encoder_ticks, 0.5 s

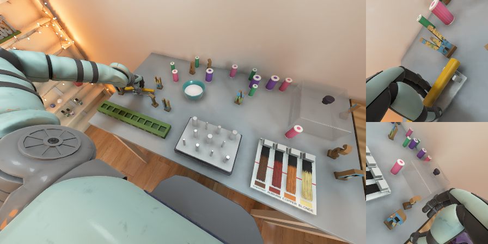R joints 73 111 -87 119 104 -30 9, 426 -406 943, 0 0 -100, 93 37 0, 39, tips 13 14 104, 18 65 105, 4 65 105. L joints 55 94 -82 103 49 -41 79, 464 510 827, -4 18 -98, -98 -20 0, 27, tips 13 -19 105, 18 -59 106, 3 -59 105. Torso joints 235. Base. Head 28 52. Camera 126 36 1344, 43 29 -86, 47 -88 -6
2879,3313,1057,3403,3236,1704,2147,39,13,14,104,18,65,105,4,65,105,2675,3123,1111,3218,2609,1584,2949,27,13,-19,105,18,-59,106,3,-59,105,235,0,0,2048,2368,2640

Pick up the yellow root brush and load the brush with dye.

2879,3313,1057,3402,3236,1704,2147,39,13,14,104,18,66,105,4,65,105,2676,3123,1112,3218,2609,1584,2949,0,14,-34,105,18,-50,106,3,-48,106,235,0,0,2048,2367,2640
